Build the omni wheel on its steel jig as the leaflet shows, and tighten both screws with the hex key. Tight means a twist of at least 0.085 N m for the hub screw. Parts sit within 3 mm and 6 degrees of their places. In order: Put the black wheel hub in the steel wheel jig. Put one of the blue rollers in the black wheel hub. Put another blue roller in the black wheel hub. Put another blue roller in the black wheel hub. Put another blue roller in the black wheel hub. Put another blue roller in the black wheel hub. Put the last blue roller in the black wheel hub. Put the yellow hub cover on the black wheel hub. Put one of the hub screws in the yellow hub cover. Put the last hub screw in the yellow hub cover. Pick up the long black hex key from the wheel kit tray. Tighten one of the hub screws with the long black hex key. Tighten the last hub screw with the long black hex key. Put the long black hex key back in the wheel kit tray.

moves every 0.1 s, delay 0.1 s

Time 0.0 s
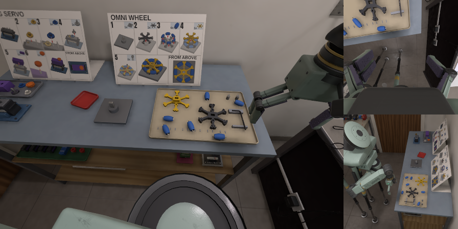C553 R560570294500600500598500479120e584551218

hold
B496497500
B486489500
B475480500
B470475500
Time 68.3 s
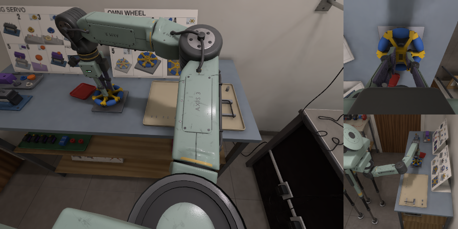C553 R428605357500600500496500400023e513547326

hold
R500500500
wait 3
R500500500500500500515
R500500500500500500507
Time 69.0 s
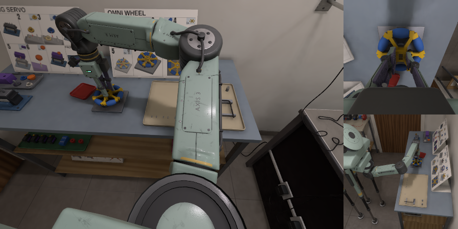C553 R428605357500600500496500400025e513547326

hold
hold
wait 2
R504494501500499500500
R510488502500498500487
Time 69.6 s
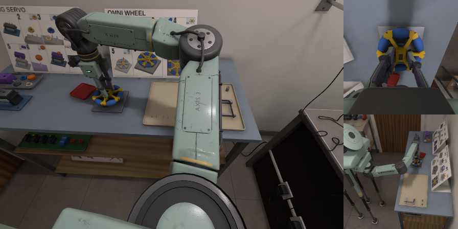C553 R429604357501600500496500400030e513547326

R528484504500493500500
R546486507499488500500
R560490510499485500500
R567495511500483500500
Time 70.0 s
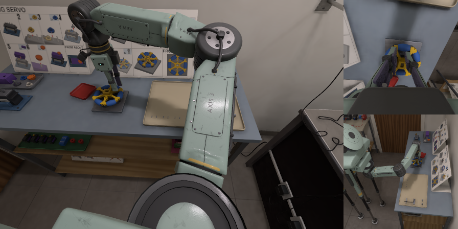C553 R449598361500600500514500401017e527546323

R568497510500482500500
R568498510499482500500
R568499510499483499500
R569500511500483499500
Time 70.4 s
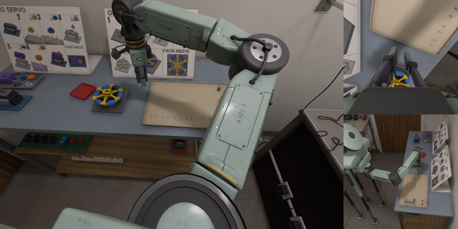C553 R478597365500600500539500408017e548549314

R567500511500483499500
R567501511500482499500
R568502511500482500500
R568503510499483500500
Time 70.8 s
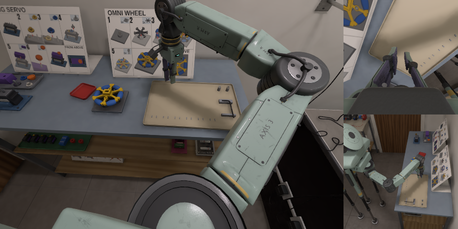C553 R506598370499600500561501421017e562553304

R567504510500483499500
R566505510500482499500e518501479
R568506511500482499500e515495479
R569507511500482499500e513500482
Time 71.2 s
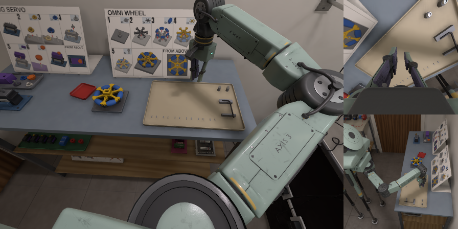C553 R534600374500600500579500438017e571555295

R562511510500484500500e510507489
R554515508500486500500
R534517506501491499500
R515516503501495499500
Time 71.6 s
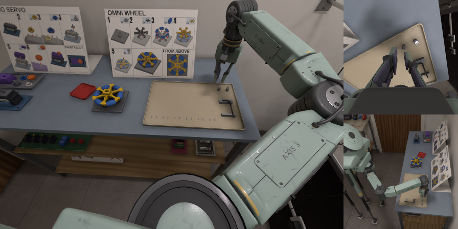C553 R553605377499600500588501452017e574559291

R504510501
R501504501
hold
hold
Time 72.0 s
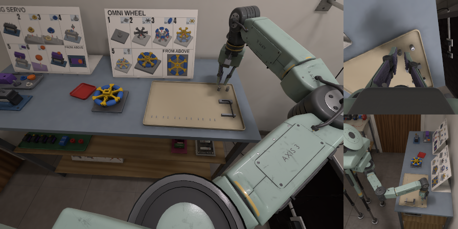C553 R554608378500600500589500453017e575560291

R499500500
hold
R499502500500501500500
R499506501500503500500
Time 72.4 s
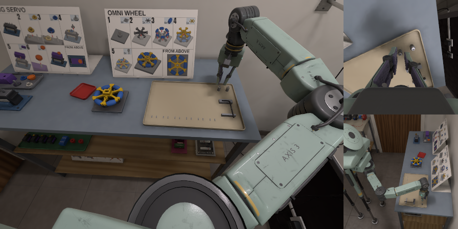C553 R554608378500600500588500453017e575560291

R499511501500503500500
R499514501
R500512500
hold
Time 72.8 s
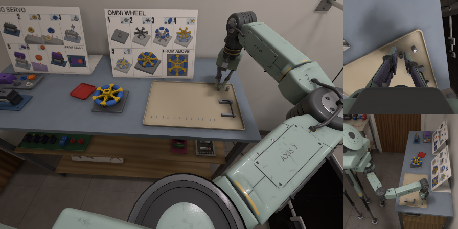C553 R553613378500600500587500451017e575562291

hold
hold
R500500500500500500482
hold
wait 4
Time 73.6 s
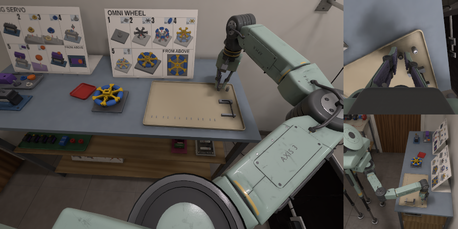C553 R554613378500600500587500451016e575562291

hold
hold
hold
hold
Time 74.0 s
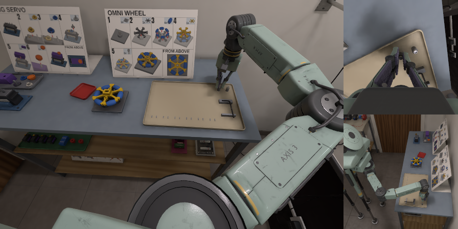C553 R554613378500600500587500451009e575562291

hold
hold
hold
hold
R500495500
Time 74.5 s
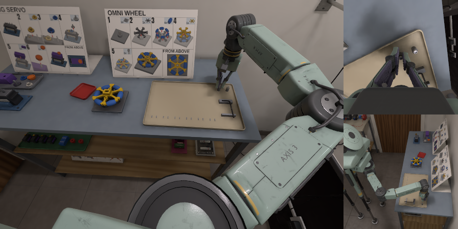C553 R554613378500600500587500451008e575562291

R499490500
R497482500
R492478499
R476478497
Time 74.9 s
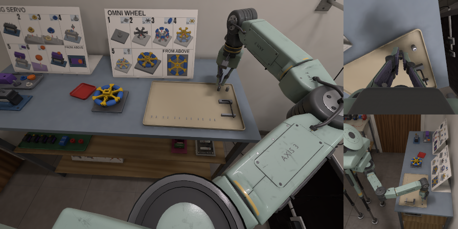C553 R552607378500600500587500451008e574559291

R458482496
R442486495
R435488494499499500500
R432490494
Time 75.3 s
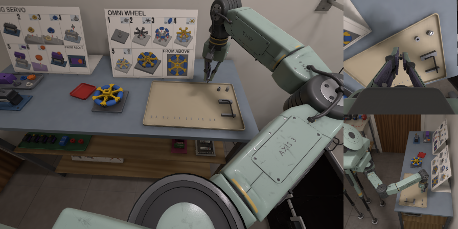C553 R527600375501600500587499451008e570555296

R432490494
R431491494500499501500
R432492493
R432494494
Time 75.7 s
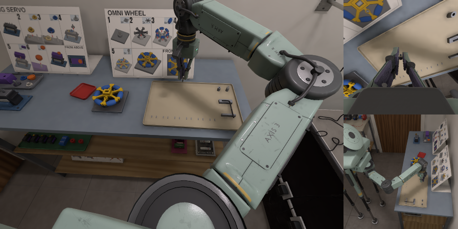C553 R499596372500600500588500452008e560551305

R431495494
R430496494500499500500
R432496493
R430497493
